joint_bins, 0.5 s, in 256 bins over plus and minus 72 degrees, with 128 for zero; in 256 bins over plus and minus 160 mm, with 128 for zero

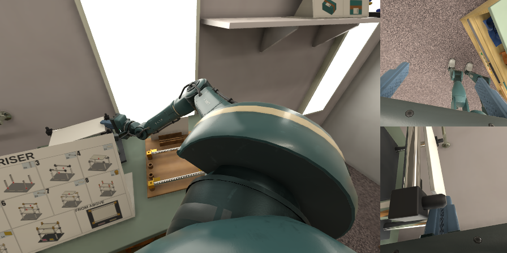R joints 76 57 -117 75 -71 -38 -105, 658 -396 158, 99 15 -4, 3 5 100, 3. L joints 120 68 -107 107 -76 97 -142, 415 339 300, 0 0 -100, 0 -100 0, 110. Torso joints 481. Base. Head -64 38. Camera 67 -77 571, 34 -71 -62, -90 -44 0

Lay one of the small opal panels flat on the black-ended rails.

122 124 129 121 123 120 138 0 128 128 128 128 128 128 128 255 128 128 128 128 128 128
